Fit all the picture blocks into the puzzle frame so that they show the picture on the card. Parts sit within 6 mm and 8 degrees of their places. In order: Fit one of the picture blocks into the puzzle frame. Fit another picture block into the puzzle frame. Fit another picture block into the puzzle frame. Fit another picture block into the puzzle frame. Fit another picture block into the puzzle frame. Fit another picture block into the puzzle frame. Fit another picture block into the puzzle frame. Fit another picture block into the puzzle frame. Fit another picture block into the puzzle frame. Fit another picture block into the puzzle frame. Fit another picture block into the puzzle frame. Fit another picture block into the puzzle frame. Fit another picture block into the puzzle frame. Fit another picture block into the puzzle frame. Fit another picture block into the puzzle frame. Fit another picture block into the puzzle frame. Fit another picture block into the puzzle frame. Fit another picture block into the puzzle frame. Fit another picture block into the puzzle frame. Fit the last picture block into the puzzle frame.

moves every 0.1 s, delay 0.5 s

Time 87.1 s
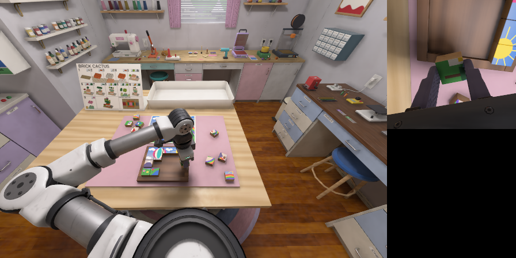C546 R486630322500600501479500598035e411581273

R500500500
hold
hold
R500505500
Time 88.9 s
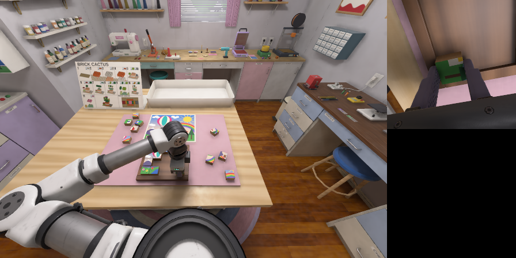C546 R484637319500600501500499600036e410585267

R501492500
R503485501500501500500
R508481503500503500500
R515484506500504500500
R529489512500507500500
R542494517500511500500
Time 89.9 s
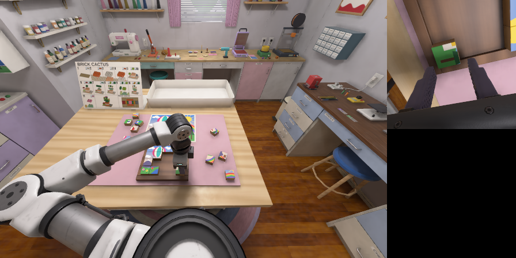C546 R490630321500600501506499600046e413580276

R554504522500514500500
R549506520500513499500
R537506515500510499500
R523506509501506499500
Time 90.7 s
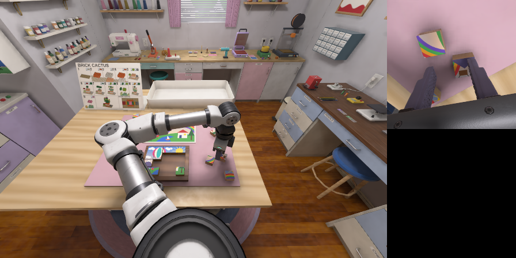C546 R531632338501600499542500591046e444580317

hold
R500505500
R500510500
R500513500
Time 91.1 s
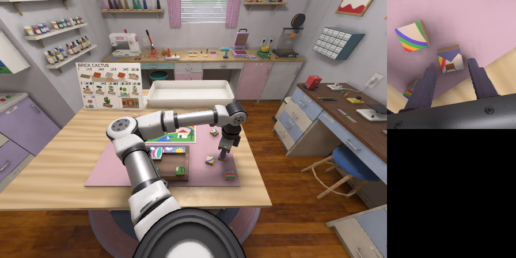C546 R534633339501600500544500590046e446580319

R499512500
R500509500
R500505500500500500484
R500503500
hold
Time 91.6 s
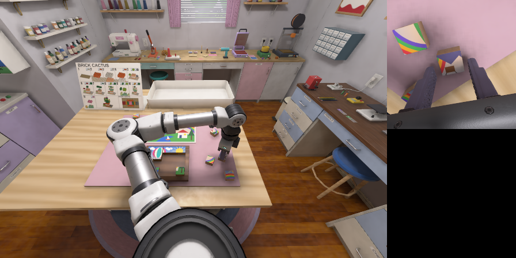C546 R534636339501600500544500590046e446582319

R500501500
hold
hold
hold
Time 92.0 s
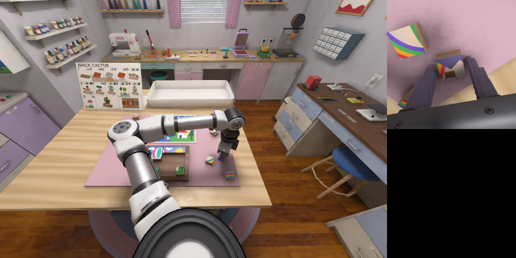C546 R534639339501600500544500590046e446583319

R500500500500500500495
hold
hold
R499491500500499500500
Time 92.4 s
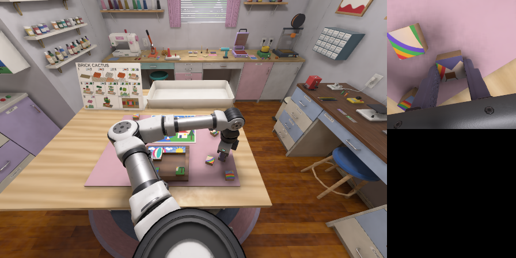C546 R534639339500600500544500590035e446583319

R496482499500497500500
R491475499500493500500
R483475498500488500500
R469479496500477500500e473494479
R455485493500466500500
R445491492500459499500
R441495492500456500500
R441498492499455500500
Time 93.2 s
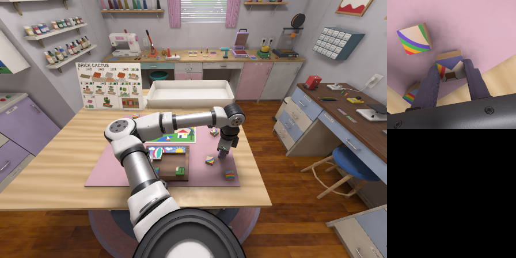C546 R532632338501600500538499593035e443579316

R441500492499455500500
R440500492500455500500
R440500491500456501500e473500443
R441501491499456501500e478502445
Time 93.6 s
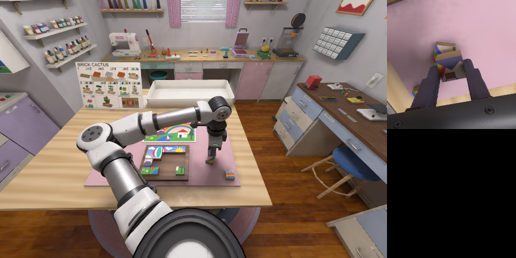C546 R513626336502600501491499600035e427577300

R441502492499456500500
R443504493500457500500
R448507492500461501500
R461508494499470501500
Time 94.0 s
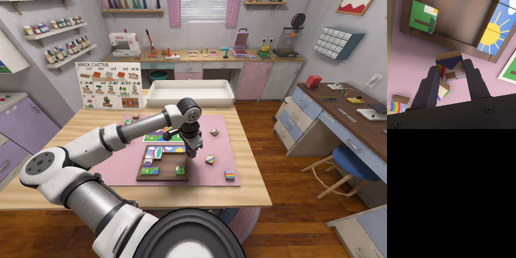C546 R489625332501600501434500575035e413576278

R475507497500481501500
R489504499500491500500
hold
R500500500
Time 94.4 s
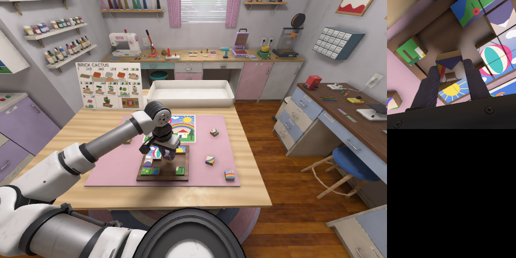C546 R466627329501600501403501524035e408578257

hold
hold
R500501500
R500503500
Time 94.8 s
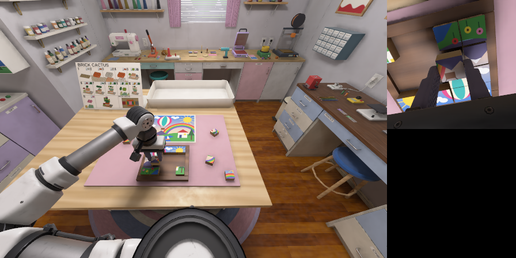C546 R456629328501600501400501500035e407578252

R500506500
R501506500
R501506500
R500506500
R499507500
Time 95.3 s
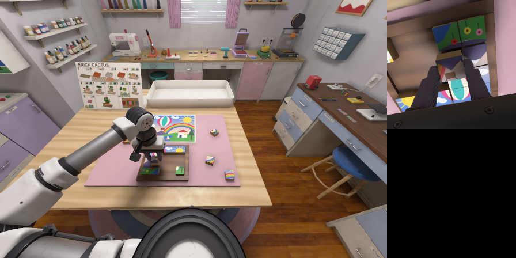C546 R456630328501600500400501500035e407578252

R499506500
R499506501
R499505501
R499504500
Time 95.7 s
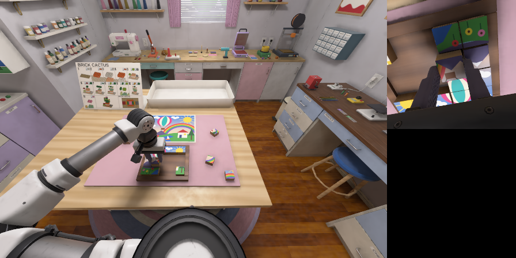C546 R457633328501600500400501500035e407579252

R500503500
R500502500500500500511
hold
hold
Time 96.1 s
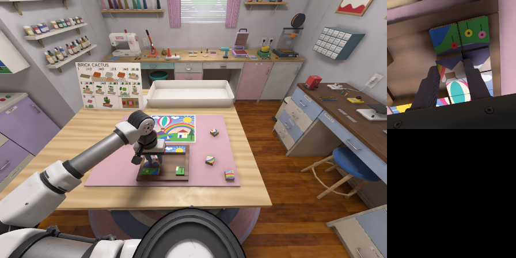C546 R456635328501600500400501500035e407581252

hold
hold
hold
R500491500
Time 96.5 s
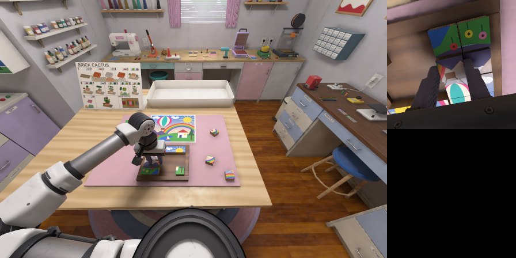C546 R456636328501600500400501500039e407581252

R500482500
R500470500e500487500
R500464500e501484502
R500466500e501485502
R500474500e501487502
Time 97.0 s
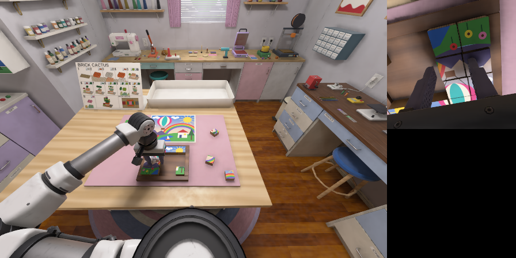C546 R456636328501600500400501500046e407581252

R500487500e500494500
Re500497500
hold
hold
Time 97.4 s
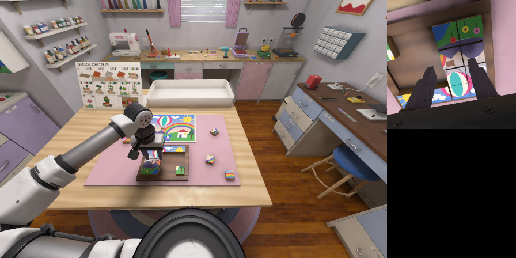C546 R456623328501600501400501500046e407574252

hold
B500501500
B501505500
B501510500
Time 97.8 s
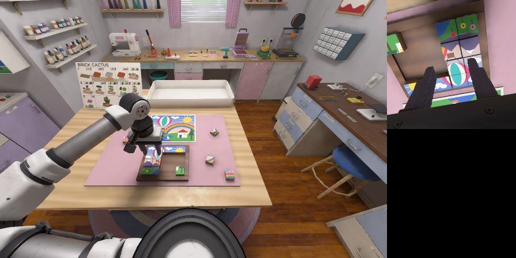C546 R456618328501600500400501500046e408573253

B502517500
B502522500
B503528500
B504532500
B505536500
B505539500
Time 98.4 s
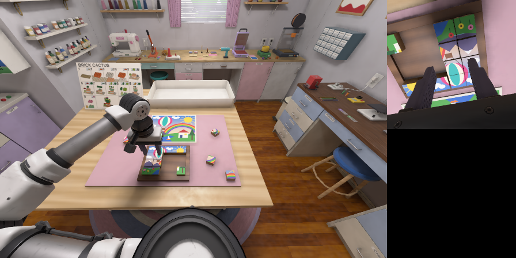C546 R456618328501600500400501500046e406573253

B505542500
B505544500
B505545500
B505546500
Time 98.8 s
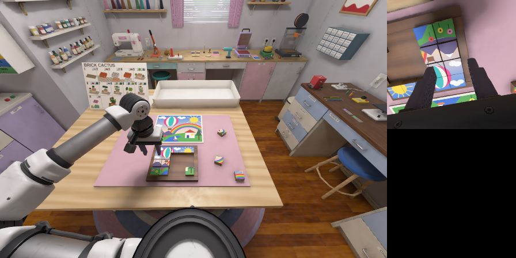C546 R456618328501600500400501500046e407573253

B505546500
B505545501
B505543501
B505540500
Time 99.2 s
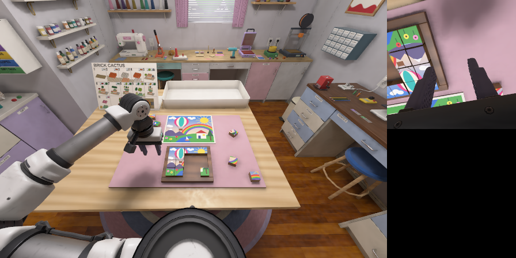C546 R456618328501600500400501500046e408573253

B504537500
B504534500
B503529500
B503524500
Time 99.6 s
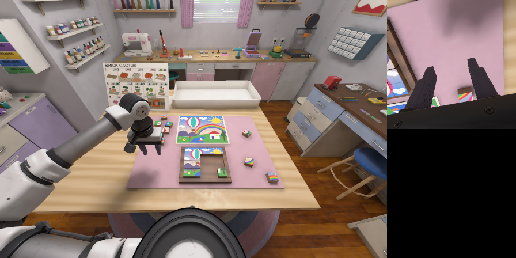C546 R456618328501600500400501500046e406573253

B502519500
B502514500
B501508500
hold
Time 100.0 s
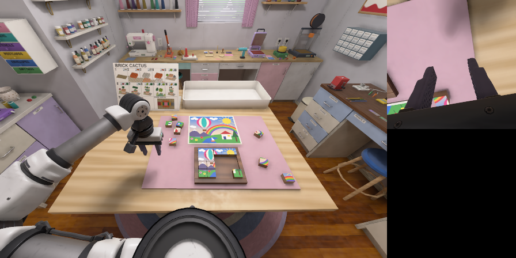C546 R456618328501600501400501500046e406573253

hold
hold
hold
hold
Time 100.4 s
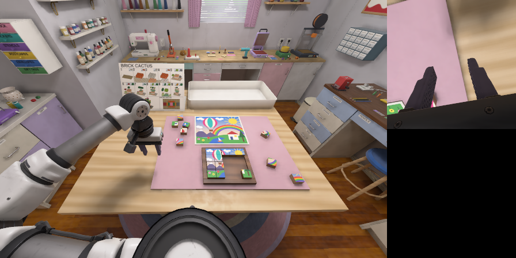C546 R456618328501600500400501500046e408573253

R502500506500506500500
R504500513500514500500
R507500526500527500500
R510500537500538500500
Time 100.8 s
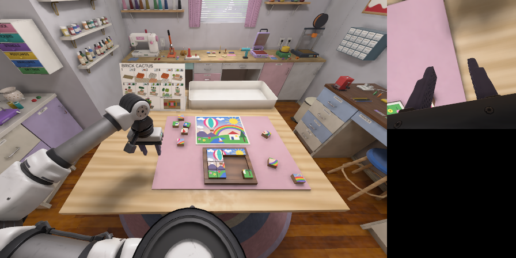C546 R456618328501600500400501500046e407573253

R512500545500546499500
R513500548500550499500
R513500549501551500500
R514500549501552500500
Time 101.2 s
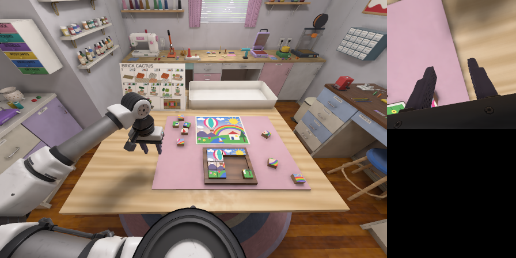C546 R457618331501600500401501513046e408573258

R514500549501552500500
R513500549501552500500
R513500549501551500500
R513501549501551500500
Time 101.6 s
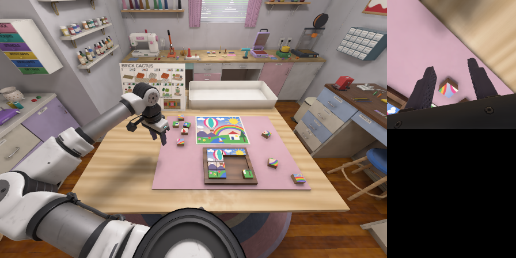C546 R463618352502600499435501576046e413574277

R513504549501552500500
R513509549501552500500
R513515550501552500500
R513519549501551500500
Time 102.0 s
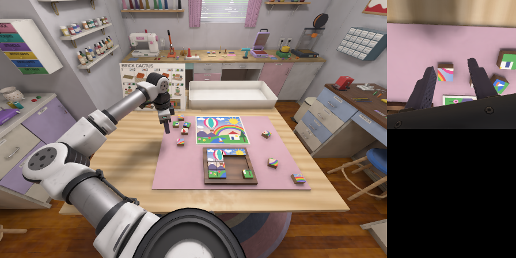C546 R467618369502600499492501600046e423575295

R512520548501549500500
R511519543502545500500
R509517533502535500500
R505516521501522501500
